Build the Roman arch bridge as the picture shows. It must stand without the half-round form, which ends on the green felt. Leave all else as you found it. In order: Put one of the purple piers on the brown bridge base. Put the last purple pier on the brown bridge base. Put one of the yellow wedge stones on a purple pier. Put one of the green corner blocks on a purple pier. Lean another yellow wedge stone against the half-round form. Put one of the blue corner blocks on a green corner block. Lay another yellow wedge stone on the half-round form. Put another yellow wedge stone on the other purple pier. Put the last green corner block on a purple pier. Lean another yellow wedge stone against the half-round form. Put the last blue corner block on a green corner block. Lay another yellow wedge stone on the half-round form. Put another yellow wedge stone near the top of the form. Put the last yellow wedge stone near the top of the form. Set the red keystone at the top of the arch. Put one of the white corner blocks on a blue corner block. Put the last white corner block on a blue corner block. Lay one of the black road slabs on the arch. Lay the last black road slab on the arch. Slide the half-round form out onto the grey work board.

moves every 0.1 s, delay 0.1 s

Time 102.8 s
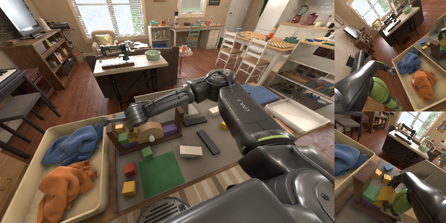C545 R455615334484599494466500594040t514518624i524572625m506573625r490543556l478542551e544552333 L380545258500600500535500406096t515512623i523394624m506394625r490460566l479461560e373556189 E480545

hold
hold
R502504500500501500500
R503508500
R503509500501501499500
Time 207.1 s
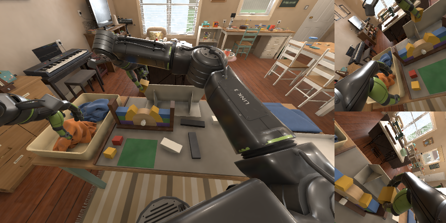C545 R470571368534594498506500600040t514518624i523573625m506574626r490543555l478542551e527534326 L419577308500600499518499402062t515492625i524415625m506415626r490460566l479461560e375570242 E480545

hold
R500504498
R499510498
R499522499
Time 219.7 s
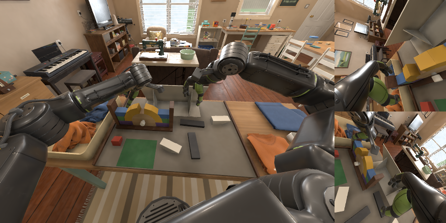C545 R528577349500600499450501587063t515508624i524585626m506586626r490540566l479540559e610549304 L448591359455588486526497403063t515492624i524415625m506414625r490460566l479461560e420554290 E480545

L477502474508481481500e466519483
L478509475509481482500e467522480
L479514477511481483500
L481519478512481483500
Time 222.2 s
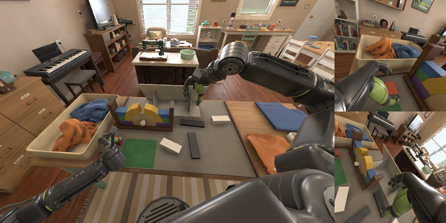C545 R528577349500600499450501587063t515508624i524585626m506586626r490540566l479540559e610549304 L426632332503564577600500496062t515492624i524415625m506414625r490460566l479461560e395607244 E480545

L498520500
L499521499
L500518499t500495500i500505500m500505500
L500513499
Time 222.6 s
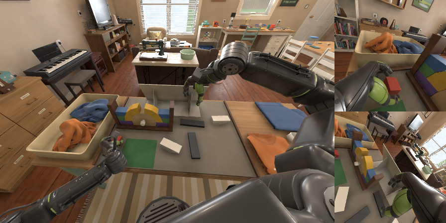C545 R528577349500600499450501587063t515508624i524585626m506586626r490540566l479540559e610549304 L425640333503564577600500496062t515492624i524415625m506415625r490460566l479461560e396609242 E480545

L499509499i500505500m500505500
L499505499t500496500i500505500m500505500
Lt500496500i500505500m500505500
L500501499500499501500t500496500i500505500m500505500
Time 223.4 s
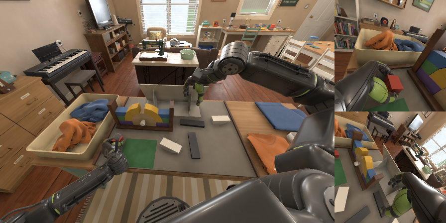C545 R528577349500600499450501587063t515508624i524585626m506586626r490540566l479540559e610549304 L425643333503564577600500496043t515484625i524426626m506427625r490460566l479461560e398611242 E480545

Lt501486498i499505499m500504499r500500497l501500497
L499499499t501481497i499509499m500507498
L499492499t502483497r500500497l501499497
L499482500499501500500t502483496i499511498m499510497r500500497l501499497
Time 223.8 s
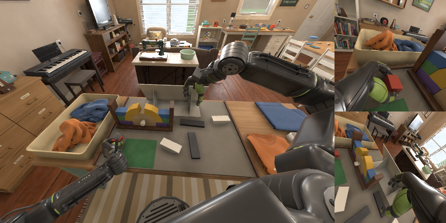C545 R528577349500600499450501587063t515508624i524585626m506586626r490540566l479540559e610549304 L425642333503564577600500496040t515481624i524426626m507426625r490460563l479461557e397610242 E480545

L500472502494507501500r500500497
L501466503488514502500r500500497l500500498
L504462506484519503500e480469516
L506460508482521505500t501482497i499509498m500508498r500499497l500500498e483465522
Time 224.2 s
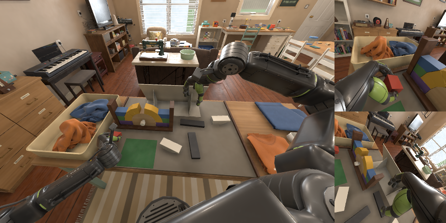C545 R528577349500600499450501587063t515508624i524585626m506586626r490540566l479540559e610549304 L426630334512573567598501482040t515482624i524427625m506427625r490460560l479460554e393605244 E480545

L507460510482522507500e489464526
L509460511482522508500e494464529
L511461511483521509500r499499499l500499499e500464532
L512462512484521510500
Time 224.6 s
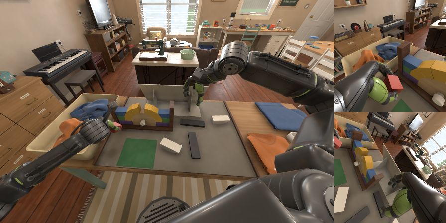C545 R528577349500600499450501587063t515508624i524585626m506586626r490540566l479540559e610549304 L431610338521591535585501447040t515482624i523427625m506427625r490459557l479460552e388587257 E480545

L514463514485521512500
L515464515486521513500r500499499l500499499
L519467517487522514500
L522471519489522515500
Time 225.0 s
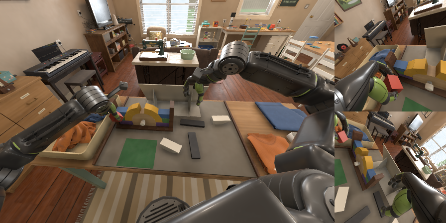C545 R528577349500600499450501587063t515508624i524585626m506586626r490540566l479540559e610549304 L438595344511599508563500422040t515482624i523427625m506427625r490458556l478459551e395572272 E480545

L526478521490521517500
L529484524491521517500
L531493526493521518500
L531501526495521518500e538478521
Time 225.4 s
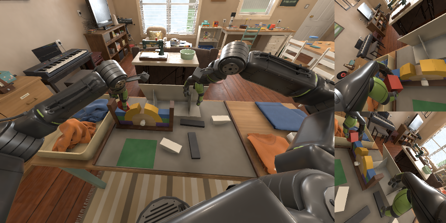C545 R528577349500600499450501587063t515508624i524585626m506586626r490540566l479540559e610549304 L448587353489599495539499408040t515482624i523427625m506427625r490458556l478459551e406562282 E480545

L531507525496521518500
L529511523498521518500
L523515518500519516500e529494510
L516518513501515513500e520493507
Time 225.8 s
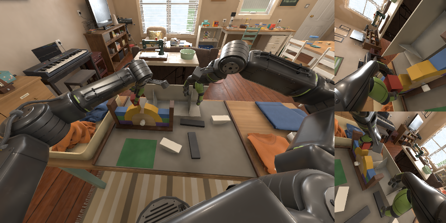C545 R528576349500600499450501587063t515508624i524585626m506586626r490540566l479540559e610549304 L460590364461592496508499400040t515482624i523427625m506427625r490458556l478459551e423555290 E480545

L508516507501511509500e511495504
L503513502501507505500e505500502
L501508499501503502500e501500500
hold
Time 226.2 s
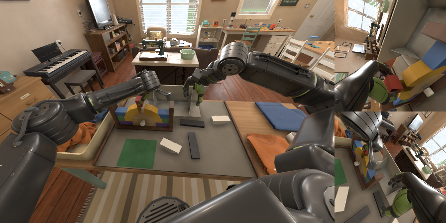C545 R528577349500600499450501587063t515508624i524585626m506586626r490540566l479540559e610549304 L464597368450587503494499400040t515482624i523427625m506427625r490458556l478459551e428555292 E480545

hold
hold
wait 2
L498500498
hold
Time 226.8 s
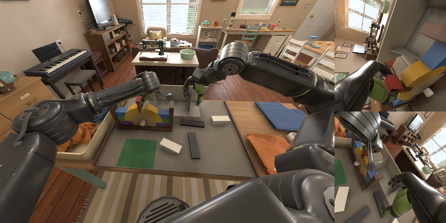C545 R528577349500600499450501587063t515508624i524585626m506586626r490540566l479540559e610549304 L464597368450587503494500400040t515482624i523427625m506427625r490458556l478459551e428555292 E480545

hold
hold
L499504499
L499508499499500500500
L499513499499500499500
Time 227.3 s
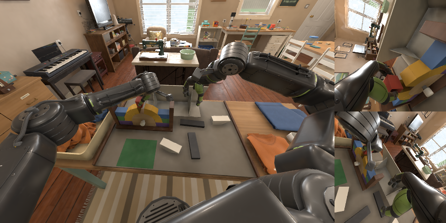C545 R528577349500600499450501587063t515508624i524585626m506586626r490540566l479540559e610549304 L463598368450587503494500400040t515482624i523427625m506427625r490458556l478459551e428555292 E480545

L500516499
L499516499499500499500
L499513499
L499509499
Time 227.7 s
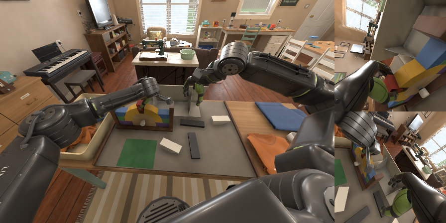C545 R528577349500600499450501587063t515508624i524585626m506586626r490540566l479540559e610549304 L463604368451587501494498400040t515482624i523427625m506427625r490458556l478459551e428559292 E480545

L500505499
L500502499
hold
hold
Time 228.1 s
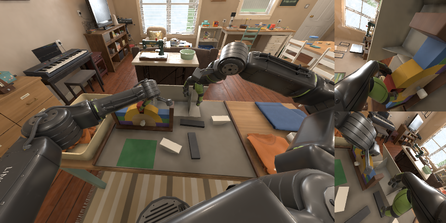C545 R528577349500600499450501587063t515508624i524585626m506586626r490540566l479540559e610549304 L463606368451587501494498400040t515482624i523427625m506427625r490458556l478459551e428560292 E480545

L499503498
L499506498501499499500
L499507498
L499507498
L499506499
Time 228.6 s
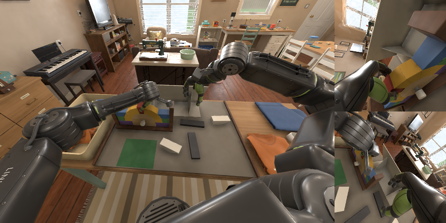C545 R528577349500600499450501587063t515508624i524585626m506586626r490540566l479540559e610549304 L463608368452588502495499400040t515482624i523427625m506427625r490458556l478459551e428561291 E480545

L499504499
hold
hold
Lt501491499i500504499m500504499
Lt500501500i500501500m500501500
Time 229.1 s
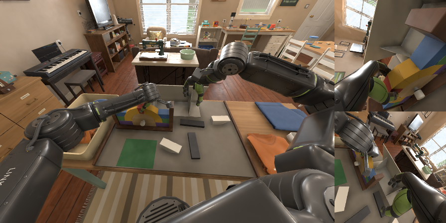C545 R528577349500600499450501587063t515508624i524585626m506586626r490540566l479540559e610549304 L463609368452588502495499400041t515483624i524427625m506427625r490458556l478459551e428562291 E480545

Lt500502500i500498500m500498500
Lt500504500i500496500m500496500
Lt500509500i500489500m500488500r500501502l500501501
Li500490500r500503503l501503503
Lt500504500r500501506l501502505
Lm500498500r500500504l500501503
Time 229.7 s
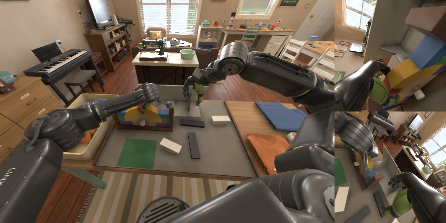C545 R528577349500600499450501587063t515508624i524585626m506586626r490540566l479540559e610549304 L463610368452588501495499400061t514492624i524416625m506415625r490460559l479461553e428562291 E480545

Lr500501503l500500502
Lr500500502l500500502
R498502498501497500500 L499496499r500500502
R497506496501494500500 L499487499r500500502l501500502
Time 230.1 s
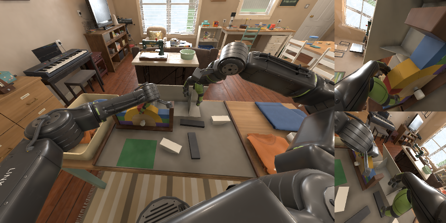C545 R528577349500600499450501587063t515508624i524585626m506586626r490540566l479540559e610549304 L463610368452588501495499400062t514492624i524415625m506415625r490460563l478461556e428562291 E480545

R494511493501488499500 L496475496500499499500r500500502
R491517491501481499500 L490463491500498497500r500500502l500500502e487477498
R489521489501476499500 L478462483500497493500e471478492
R488523487501474499500 L464471472499495490500l500500501e453487482
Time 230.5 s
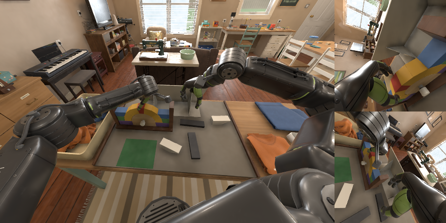C545 R525581347501600501435500576063t515508624i524585626m506586626r490540566l479540559e611551303 L461599366454589501496499400062t514492624i524415625m506415625r490460565l479461559e425557291 E480545

R487524487502473499500 L454479465499494488500e444495474
R487524487502472499500 L451483462500494487500e443500468
R488524487502472499500 L451485462500494487500e447500463
R488525487503472500500 L452487462500494487500
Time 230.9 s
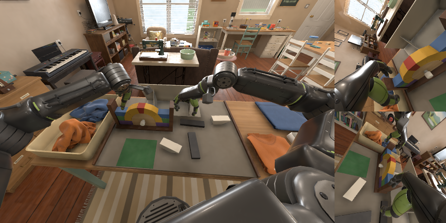C545 R520591342503600504410501543063t515508624i524585626m506586626r490540566l479540559e611553303 L445588353469595499503500400062t514492624i524415625m506415625r490460566l479461560e402554280 E480545

R488525487503472500500 L453487462500494487500
R489524487502472500500 L452486462500494488500
R489525488502472500500 L455488465500495489500
R488525488502472501500 L462490470500495490500
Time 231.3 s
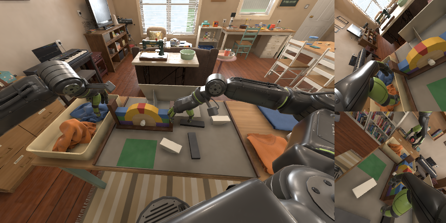C545 R516602337501600508400500502063t515508624i524585626m506586626r490540566l479540559e609557307 L425581337487599499512501401062t514492624i524415625m506415625r490460566l479461560e382556261 E480545

R488525487503472501500 L472493477500496492500
R489524488503472501500e485506514 L481496484500498495500
R490524488502473501500e483508514 L490498491500499498500e493495488
R490525489502473502500e481511514 L496500496
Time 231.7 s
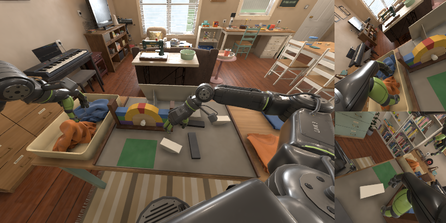C545 R510614332495599511410500456063t515508624i524585626m506586626r490540566l479540559e601562314 L412577326499600500517500402062t514492624i524415625m506415625r490460566l479461560e374556244 E480545

R491526489502472502500
R491525490502472502500
R492523491501475502500
R495520493501479501500
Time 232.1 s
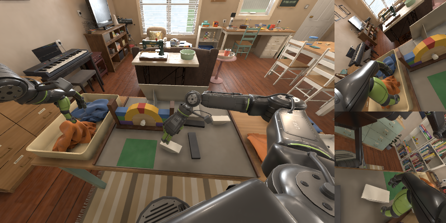C545 R505625327487599510436499424063t515508624i524585626m506586626r490540566l479540559e592569319 L412577326499600500518500402062t514492624i524415625m506415625r490460566l479461560e374556244 E480545

R497516496501484501500
R499512497501489501500
R500507498501494500500
R500503499500498500500
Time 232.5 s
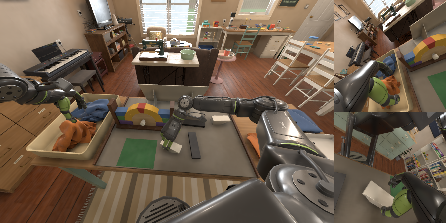C545 R504630326484598508453499412063t515508624i524585626m506586626r490540566l479540559e589572321 L412577326499600500518500402062t514492624i524415625m506415625r490460566l479461560e374556244 E480545

hold
hold
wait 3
L502501499
R500501500
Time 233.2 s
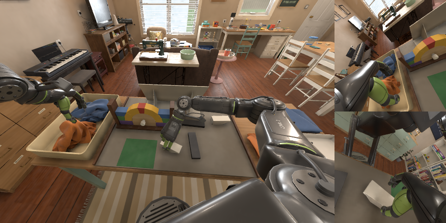C545 R504631326484598507454499411063t515508624i524585626m506586626r490540566l479540559e588572321 L412577326499600500518500402062t514492624i524415625m506415625r490460566l479461560e374556244 E480545

hold
hold
hold
R501507499501500500500
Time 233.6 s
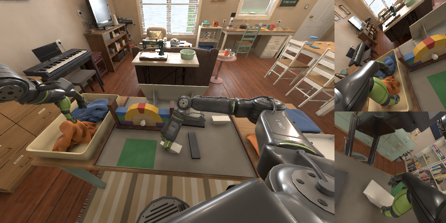C545 R504631326484598507454499411063t515508624i524585626m506586626r490540566l479540559e588572321 L412577326499600500518500402062t514492624i524415625m506415625r490460566l479461560e374556244 E480545

R501514499502500500500
R501519499
R501521500501500500500t500505500i500496500m500495500e497503501
R500517500
